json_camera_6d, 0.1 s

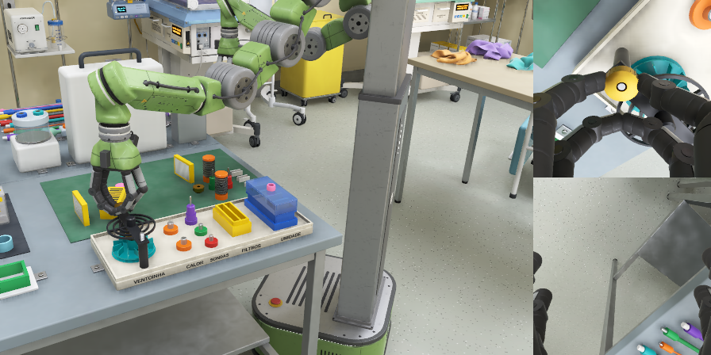R -130 -342 1959, -3 90 43, -33 40 -86, 126, tips 18 -74 147, 18 74 147, -18 74 147, -18 -74 147. L -304 63 1144, -5 94 35, 97 13 -21, 19, tips 18 17 145, 18 -18 145, -18 -4 140, -18 5 140. Base. Camera 650, 3 -90 -43
{"right": {"position": [-0.130, -0.342, 1.959], "rotation": [0.944, 0.164, -0.288, -0.330, 0.396, -0.857], "gripper": 0.126, "thumb": [0.018, -0.074, 0.147], "index": [0.018, 0.074, 0.147], "middle": [-0.018, 0.074, 0.147], "ring": [-0.018, -0.074, 0.147]}, "left": {"position": [-0.304, 0.063, 1.144], "rotation": [0.240, -0.326, 0.914, 0.969, 0.132, -0.208], "gripper": 0.019, "thumb": [0.018, 0.017, 0.145], "index": [0.018, -0.018, 0.145], "middle": [-0.018, -0.004, 0.140], "ring": [-0.018, 0.005, 0.140]}, "base": [0.000, 0.000, 0.000]}

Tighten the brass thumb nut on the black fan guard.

{"right": {"position": [-0.130, -0.342, 1.959], "rotation": [0.944, 0.164, -0.288, -0.330, 0.395, -0.857], "gripper": 0.126, "thumb": [0.018, -0.074, 0.147], "index": [0.018, 0.074, 0.147], "middle": [-0.018, 0.074, 0.147], "ring": [-0.018, -0.074, 0.147]}, "left": {"position": [-0.311, 0.060, 1.147], "rotation": [0.679, -0.213, 0.703, 0.729, 0.314, -0.609], "gripper": 0.004, "thumb": [0.018, -0.018, 0.124], "index": [0.018, 0.030, 0.112], "middle": [-0.018, 0.029, 0.116], "ring": [-0.018, -0.028, 0.116]}, "base": [0.000, 0.000, 0.000]}
